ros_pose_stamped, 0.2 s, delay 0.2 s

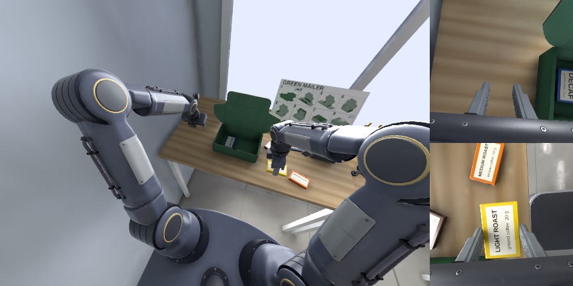R 426 -135 872, 1 -20 -98, -100 -1 0, 54. L 536 280 901, 43 1 -90, 1 -100 0, 35. Base. Camera 44 25 1447, 58 20 -79, 32 -95 0
right_pose: {position: {x: 0.4259, y: -0.1354, z: 0.8717}, orientation: {x: 0.708, y: -0.699, z: 0.074, w: 0.070}}
right_gripper: {position: 0.0545}
left_pose: {position: {x: 0.5361, y: 0.2799, z: 0.9006}, orientation: {x: -0.976, y: -0.005, z: -0.219, w: 0.003}}
left_gripper: {position: 0.0348}
base: {forward: 0.0000, left: 0.0000, turn_left: 0.000}

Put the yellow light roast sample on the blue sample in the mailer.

right_pose: {position: {x: 0.4664, y: -0.0613, z: 0.8925}, orientation: {x: 0.855, y: -0.507, z: 0.091, w: 0.053}}
right_gripper: {position: 0.0516}
left_pose: {position: {x: 0.5363, y: 0.2799, z: 0.9006}, orientation: {x: -0.976, y: -0.005, z: -0.219, w: 0.003}}
